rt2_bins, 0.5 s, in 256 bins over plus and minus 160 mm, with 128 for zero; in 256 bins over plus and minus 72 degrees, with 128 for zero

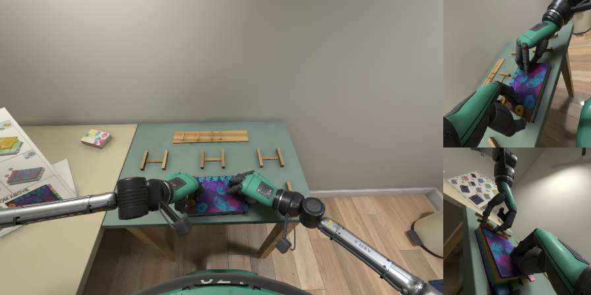R 360 -33 36, 35 55 -75, 38 65 66, 0, tips 14 49 121, 23 53 126, 3 53 127, -13 47 122, -27 49 109. L 320 89 48, -1 0 -100, -81 58 1, 31, tips 15 -24 125, 24 -70 125, 6 -70 125, -10 -40 66, -22 -39 59. Base. Head 0 48. Camera 96 0 565, 64 0 -77, 0 -100 0

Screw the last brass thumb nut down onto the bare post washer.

0 128 128 128 128 128 128 255 128 128 128 128 128 128 128 128 128 128 128 128 128 128 128 127 128 129 128 128 208 172 128 128 128 128 128 128 128 128 128 128 128 128 128 128 128 128 128 128 128 128
